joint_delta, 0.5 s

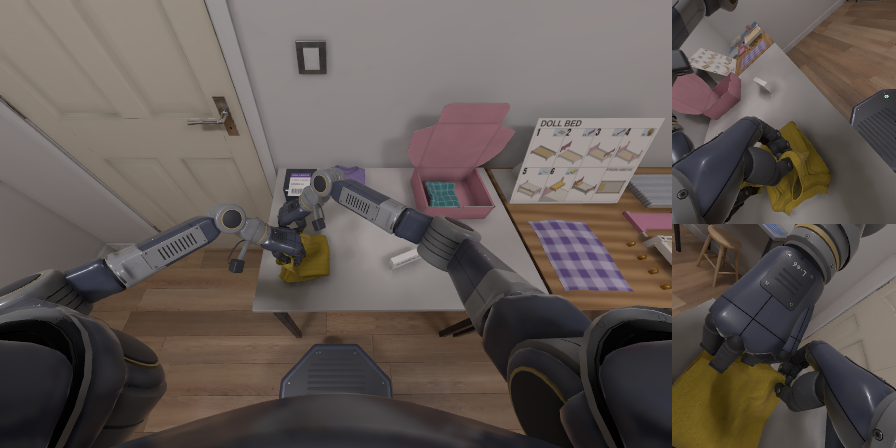R joints -2 56 -68 52 79 -59 -53, 492 130 859, 0 -1 -100, -5 100 -1, 1, tips 16 42 123, 23 59 126, 5 56 125, -10 43 56, -22 42 51. L joints 61 62 -107 95 91 -54 -59, 394 131 859, 0 0 -100, -5 100 0, 0, tips 17 -43 123, 23 -56 125, 6 -53 124, -10 -43 56, -22 -42 51. Torso joints 637. Base. Head 0 56. Camera 105 2 1486, 56 0 -83, 0 -100 0

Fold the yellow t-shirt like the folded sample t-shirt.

R584510485585508454516499t501517492i498488496m500490495r500500500l501499501 L428520540526480494596500t501483493i498512495m499508496r500500500l501501500 B500500500
